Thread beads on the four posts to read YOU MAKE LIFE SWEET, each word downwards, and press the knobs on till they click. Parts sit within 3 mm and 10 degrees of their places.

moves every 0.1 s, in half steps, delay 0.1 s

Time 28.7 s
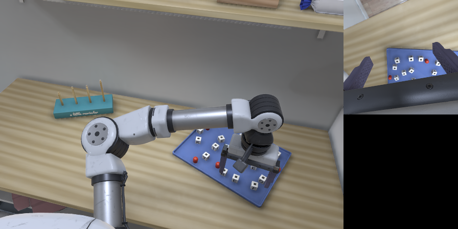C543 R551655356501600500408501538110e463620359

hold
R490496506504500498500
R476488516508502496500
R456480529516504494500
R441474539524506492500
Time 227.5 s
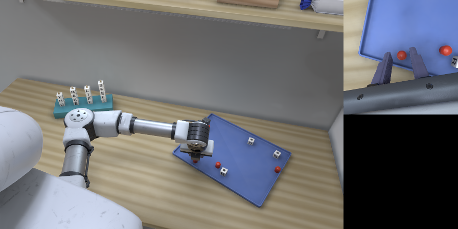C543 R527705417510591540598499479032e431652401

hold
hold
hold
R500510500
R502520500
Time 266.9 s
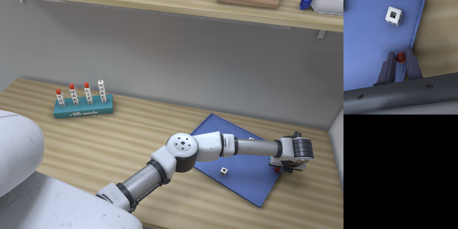C543 R604711406509591540598499479019e509653376

R500452500
R494436503
R483438507
R457444522
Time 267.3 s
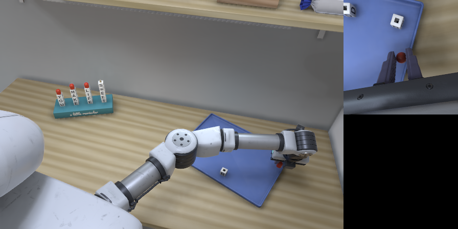C543 R603700406510591540598499479019e507647378

R429454537498496500500
R409468548498494500500
R401480552500494500500
R397486552500494500500e404496555
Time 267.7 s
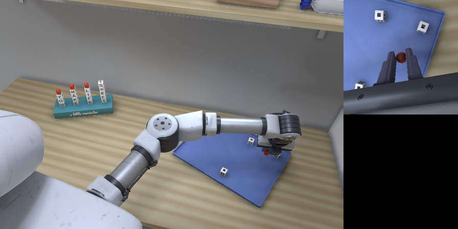C543 R586692415509591540598499482019e490642390

R397486552498494502500
R397486552498492502500
R397486552500492500500
R397486552500494500500
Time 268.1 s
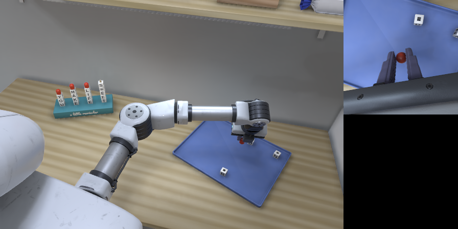C543 R565689426507591541599499486019e471641398

R398486554500494500500
R398484554500494502500
R397484552500494502500
R397486552500494500500
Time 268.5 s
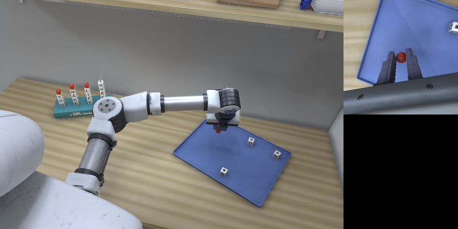C543 R543686437505591541600499491019e451639401

R397486552498492500500
R397486552498492500500
R399486552500494500500
R399486552500494500500
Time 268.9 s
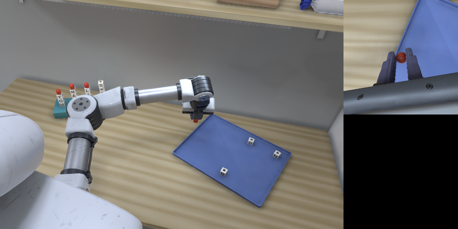C543 R522683448503591541600499495019e433638400

R397486552500494500500
R397486552500494502500e433504485
R397484552500494502500
R397486552500492500500
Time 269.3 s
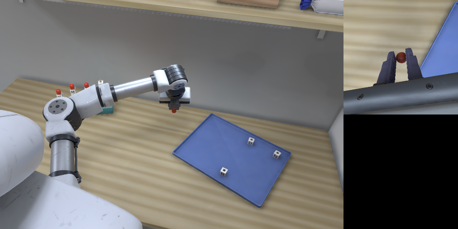C543 R501680459501591541600499500019e419638397

R397486552500492500500
R397486552500494500500
R399484552500494500500
R399486552502494500500
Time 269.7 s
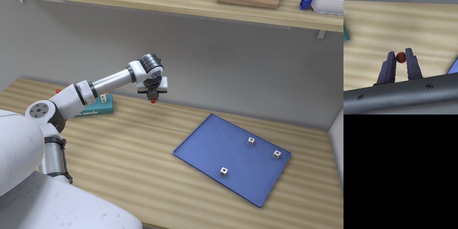C543 R480677470499591541600499504019e408638393

R399486552502494500500
R397486552500494502500
R397484552500492502500
R397484552500492500500
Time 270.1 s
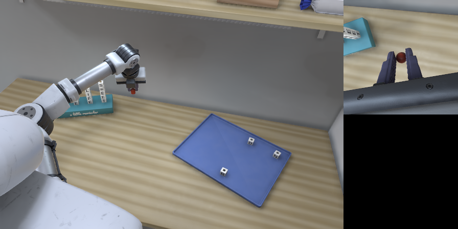C543 R458674481497591541600500509019e402638390

R397486552500494500500
R401486550502494500500
R405486547502494500500
R418488541
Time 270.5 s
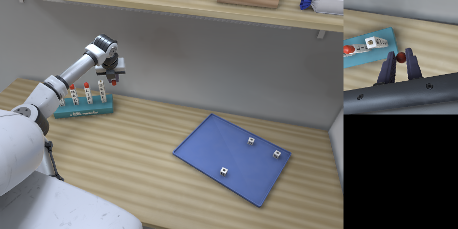C543 R438671492495591541599499514019e400637389

R433490536500496502500
R454492526
R468494516
R485498507
